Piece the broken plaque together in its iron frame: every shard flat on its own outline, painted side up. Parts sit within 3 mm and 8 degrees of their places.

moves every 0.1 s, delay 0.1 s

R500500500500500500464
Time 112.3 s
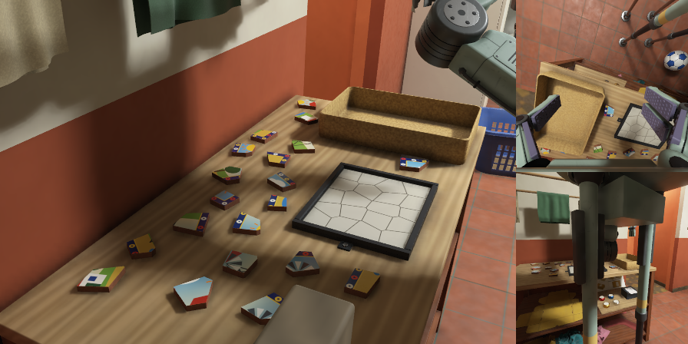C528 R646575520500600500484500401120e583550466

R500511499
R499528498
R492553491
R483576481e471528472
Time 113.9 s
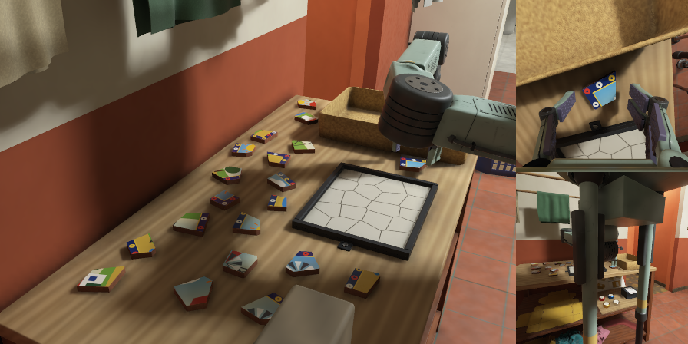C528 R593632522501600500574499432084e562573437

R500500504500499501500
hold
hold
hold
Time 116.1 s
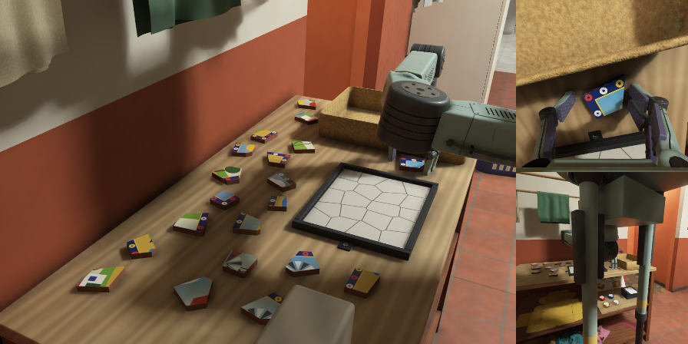C528 R593639521500600500574500433084e562576436

hold
hold
hold
hold
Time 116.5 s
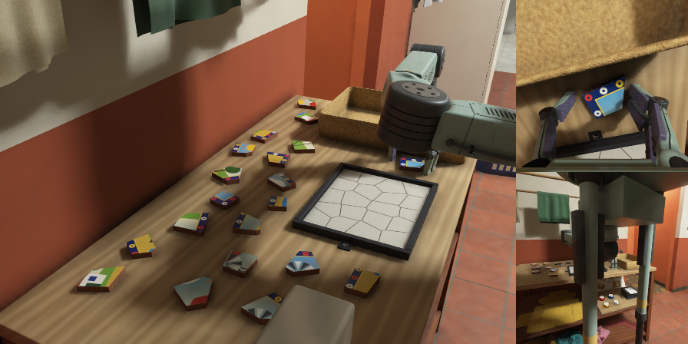C528 R593639521500600500574500433084e562576436

hold
R500494500
R500489500
R500491500
hold
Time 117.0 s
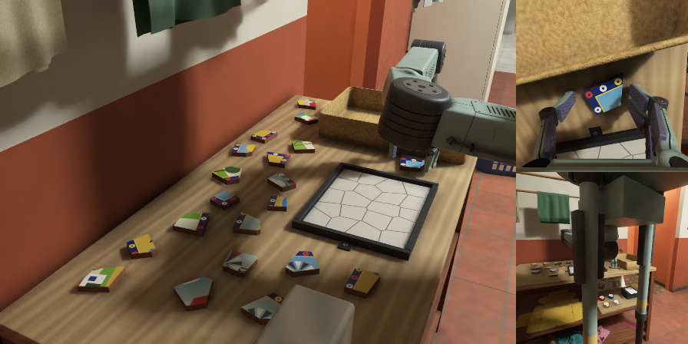C528 R593636521500600500574500433084e562574436

hold
R500500500501500500471
hold
R500500500500500500500
hold
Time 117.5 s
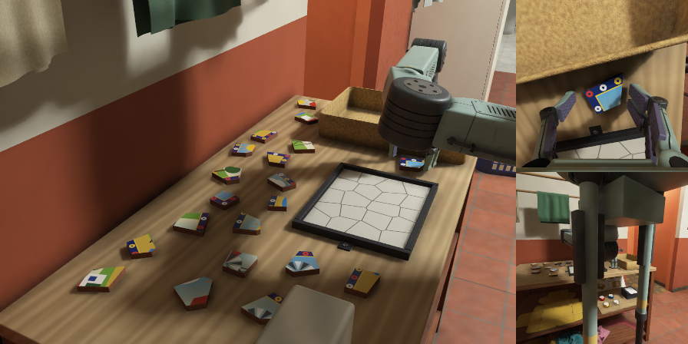C528 R593635521500600501574501433078e562575436

hold
hold
hold
hold
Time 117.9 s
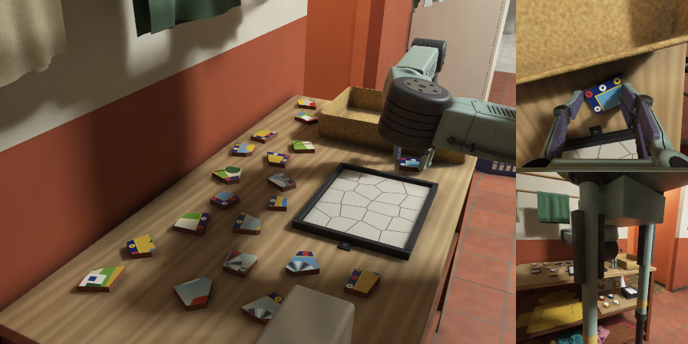C528 R593636521500600500574500433060e562575436

R500499500500500500494
R500494500
R498488499500499500500
R492482493500496500500
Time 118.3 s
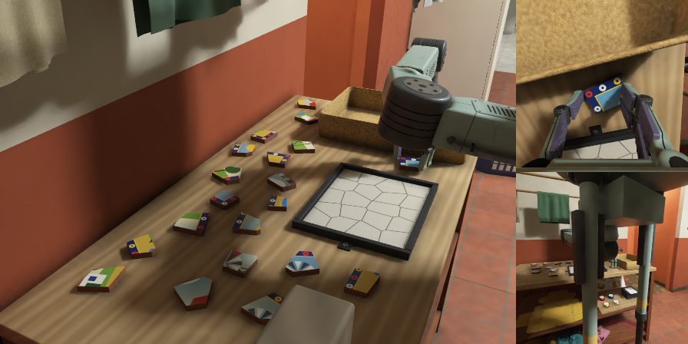C528 R593634521500600500574500433060e562573436

R485478486500491500500
R474482475500484500500
R463489465500478500500
R458496460500475500500
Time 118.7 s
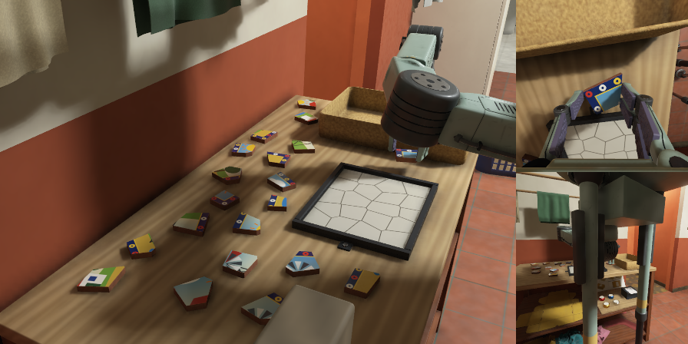C528 R585626513500600501585501447060e562569423

R456499458499473500500
R456500458499473500500
R457500459499473500500
R456500459500473500500
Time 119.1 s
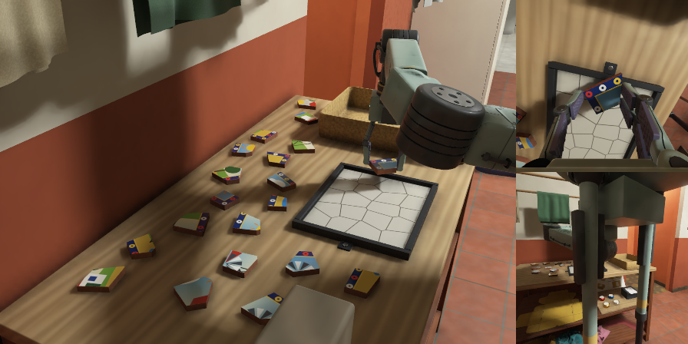C528 R567626495500600500599500483060e564569403

R456500458500473500500
R457500459500474500500
R456500459499474500500
R457501459499474500500
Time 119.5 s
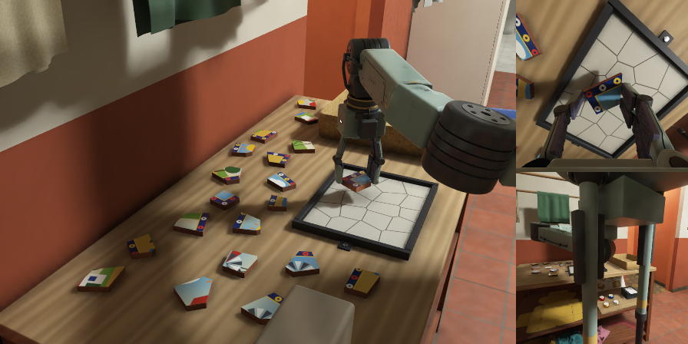C528 R548626478500600501597500523060e568569388

R458503460499474501500e509504477
R465505467500479501500
R475507476500485500500
R485506486499491501500
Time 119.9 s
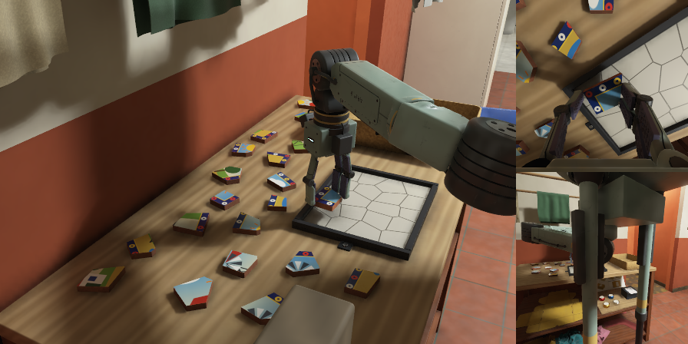C528 R532627462500600500584500554060e571571380

R495504496
R500502500
hold
R500500500
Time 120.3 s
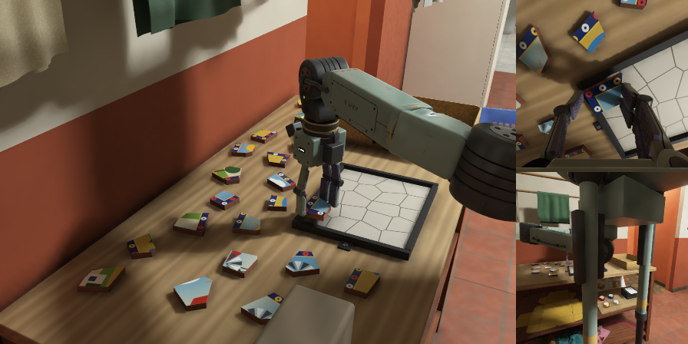C528 R530629460499600500581501559060e572571380

hold
hold
R501501501
hold
R501503500
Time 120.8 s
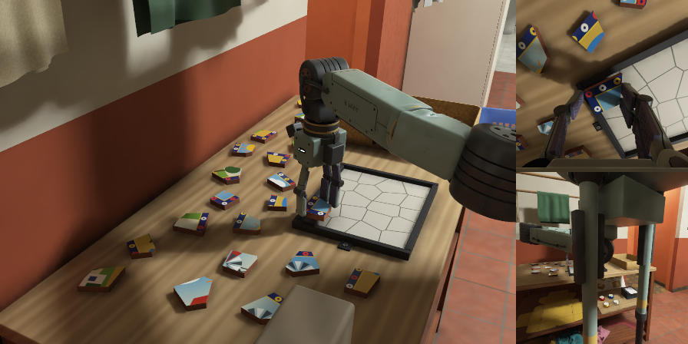C528 R530629460499600500581501558060e572571380

R501505500
R500506500
R500506500
R500505500
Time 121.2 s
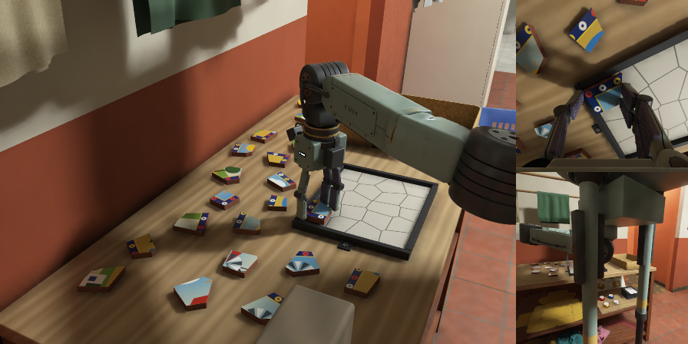C528 R530632460499600500581501558060e571572380

R500504500
R500503500
R500502500
hold
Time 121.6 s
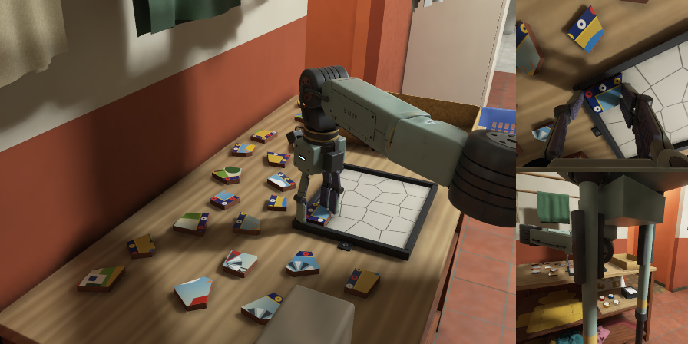C528 R530633460499600500581501558060e571573380

hold
R500500500500499500510
R500500500500499500509
hold
hold
